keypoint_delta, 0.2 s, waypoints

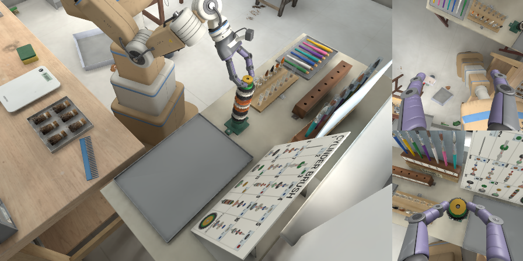R 158 556 559, 55 77 -32, -51 1 -86, 33, tips 0 -25 146, 0 25 147. L 197 325 1037, 0 100 0, -37 0 -93, 126, tips 0 75 146, 0 -74 147. Base. Camera 804, 0 83 55, 100 -1 0

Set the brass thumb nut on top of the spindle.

R500500500503500505497501494t500497500i500503500 L500500500500500500500500500 B500500500
